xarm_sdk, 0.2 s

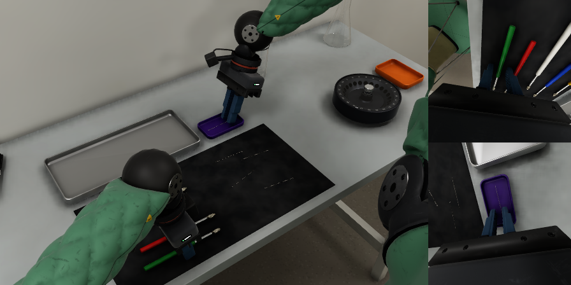R 447 -564 20, 19 31 -93, 70 -71 -9, 13. L 469 -190 14, -15 -15 -98, 69 -72 0, 27. Camera 327 285 722, 13 -72 -68, -98 -19 1
right.set_servo_cartesian([446.6, -564.0, 20.0, -174.4, -20.7, 42.8])
right.set_gripper_position(100)
left.set_servo_cartesian([469.3, -190.0, 13.9, -180.0, 12.2, 44.0])
left.set_gripper_position(210)

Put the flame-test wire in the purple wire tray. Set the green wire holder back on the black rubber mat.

right.set_servo_cartesian([446.4, -564.2, 25.6, -174.4, -20.7, 42.9])
left.set_servo_cartesian([469.2, -190.1, 19.0, -180.0, 12.2, 44.0])
